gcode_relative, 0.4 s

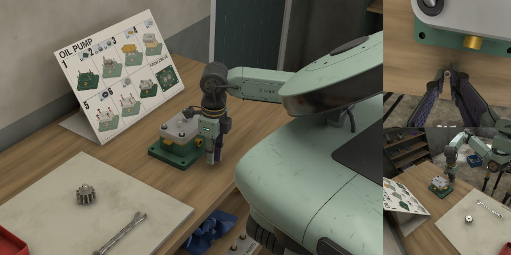R 565 -130 35, -1 0 -100, 37 -93 0, 11. Base. Camera -154 598 848, 61 -55 -57, -67 -75 1

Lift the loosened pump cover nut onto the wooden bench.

G91 G1 X-0.1 Y0.4 Z-14.1 A0.0 B0.0 C0.0 S0.0
